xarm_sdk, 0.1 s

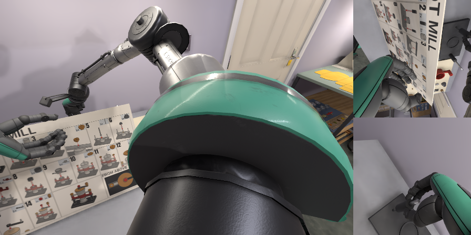R 585 -469 116, 0 1 -100, 95 -32 -1, 13, tips 15 30 124, 24 60 125, 6 57 125, -10 43 56, -22 41 51. L 419 -287 283, -27 -95 -17, 1 -18 98, 30, tips 15 -24 124, 21 -69 126, 4 -69 125, -12 -70 122, -28 -72 109. Base. Head -73 38. Camera 44 -83 565, 20 -76 -62, -96 -29 4
right.set_servo_cartesian([585.1, -469.1, 115.7, -179.6, -0.4, 71.2])
right.set_gripper_position(116)
right.move_thumb(15.0, 30.5, 124.0)
right.move_index(23.6, 59.9, 125.0)
right.move_middle(6.0, 57.2, 124.9)
right.move_ring(-10.1, 43.4, 55.8)
right.move_little(-21.6, 41.4, 51.0)
left.set_servo_cartesian([419.4, -286.5, 283.2, 100.0, 3.6, -15.5])
left.set_gripper_position(263)
left.move_thumb(15.3, -24.3, 124.3)
left.move_index(20.9, -69.2, 125.6)
left.move_middle(4.1, -68.9, 125.4)
left.move_ring(-12.4, -69.8, 121.7)
left.move_little(-27.5, -72.0, 109.1)
base.move(0.0, 0.0, 0.0)
head.move(-73.3, 37.8)

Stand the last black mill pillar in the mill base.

right.set_servo_cartesian([584.1, -468.7, 94.0, -179.8, -0.4, 71.2])
right.set_gripper_position(3)
right.move_thumb(16.7, 43.1, 120.2)
right.move_index(22.8, 52.8, 123.1)
right.move_middle(6.4, 51.9, 122.5)
right.move_ring(-10.2, 43.7, 55.5)
right.move_little(-21.1, 41.4, 51.0)
left.set_servo_cartesian([419.3, -286.2, 283.4, 99.9, 3.5, -15.5])
left.set_gripper_position(264)
left.move_thumb(15.2, -24.4, 124.0)
left.move_index(20.9, -68.4, 125.1)
left.move_little(-27.5, -71.9, 109.1)
base.move(0.1, 0.0, 0.0)
